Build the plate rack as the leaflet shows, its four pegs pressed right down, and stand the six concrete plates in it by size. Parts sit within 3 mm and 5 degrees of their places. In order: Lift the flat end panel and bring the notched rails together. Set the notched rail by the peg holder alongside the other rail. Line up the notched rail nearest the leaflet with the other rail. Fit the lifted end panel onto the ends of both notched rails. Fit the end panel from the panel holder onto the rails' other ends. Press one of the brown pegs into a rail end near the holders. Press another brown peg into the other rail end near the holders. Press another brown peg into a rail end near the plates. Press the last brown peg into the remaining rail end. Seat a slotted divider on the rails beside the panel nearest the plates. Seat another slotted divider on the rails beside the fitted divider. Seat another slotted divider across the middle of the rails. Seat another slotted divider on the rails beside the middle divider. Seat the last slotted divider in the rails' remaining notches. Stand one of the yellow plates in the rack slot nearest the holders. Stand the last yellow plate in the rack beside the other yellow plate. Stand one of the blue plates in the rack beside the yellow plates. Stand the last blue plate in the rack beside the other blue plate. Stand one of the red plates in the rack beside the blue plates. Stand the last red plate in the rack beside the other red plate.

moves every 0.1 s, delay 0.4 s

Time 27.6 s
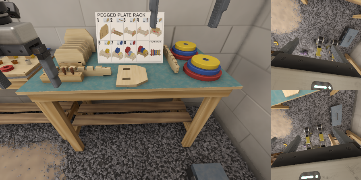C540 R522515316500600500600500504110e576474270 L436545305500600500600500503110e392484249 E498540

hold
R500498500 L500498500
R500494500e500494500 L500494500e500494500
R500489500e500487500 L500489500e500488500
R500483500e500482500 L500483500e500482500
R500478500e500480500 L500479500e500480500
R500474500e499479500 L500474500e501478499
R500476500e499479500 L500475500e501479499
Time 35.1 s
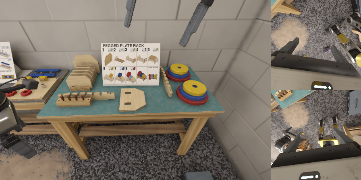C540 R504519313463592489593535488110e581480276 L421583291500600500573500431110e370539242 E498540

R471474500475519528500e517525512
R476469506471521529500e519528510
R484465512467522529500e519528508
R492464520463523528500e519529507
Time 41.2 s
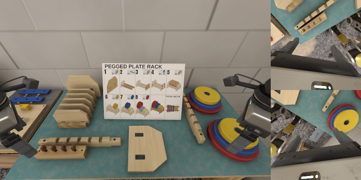C540 R571582295500600500569500573110e627538249 L421582291500600500573500431110e370540242 E498540

R499500499 L499499498
hold
L500500499
R501500501
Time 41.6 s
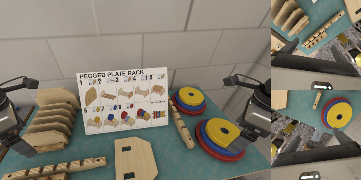C540 R571582295499600500569500573110e626538249 L421582291500600500573500431110e370540242 E498540

hold
hold
hold
E502507
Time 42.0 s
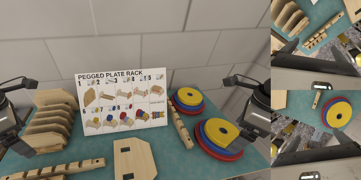C540 R571582295500600500569500573110e626538250 L421582291500600500573500431110e370539242 E498540

E509526
E518550
E522563
E519555
hold
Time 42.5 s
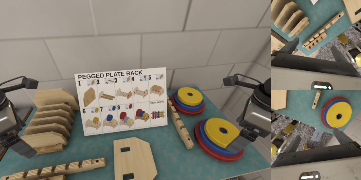C540 R572582295500600500569500572110e627537249 L422582291500600500572500431110e370539242 E499541

hold
hold
hold
hold
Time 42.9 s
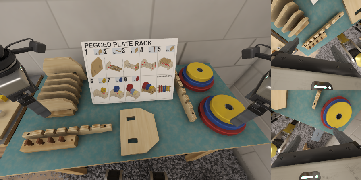C555 R577577291500600500575500566110e628532241 L427577301500600500566500425110e372534256 E504555

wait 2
R497508511501504501492 L513509499500503500500
R493516523503508501479 L527518499500507500495
R490524533504511502500 L537525499500510500500
R489527538505513502486 L542528498500511500497
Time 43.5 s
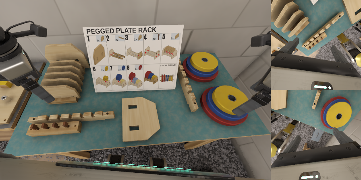C556 R578577291500600500575500566110e628532240 L428576301500600500566500425110e372534257 E504556

R489528540506514502500 L544530497500511500500
R489529541506514502487 L545530498500512500500
R489529541506514502500 L545530498500512499500
R488529541506514502487 L544529498500512499495
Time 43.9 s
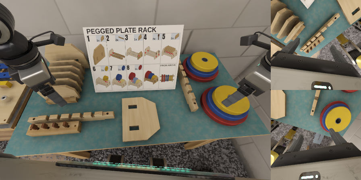C556 R574586304498600506585499553075e625538250 L443587301500600500555500416102e378544271 E504556

R488528541506514502500 L544529498500512500500
R489528541506514502488 L545530498500511500497
R490527539506513502500 L545530498501511499500
R490525536506512502495e482513519 L544529497501512499497
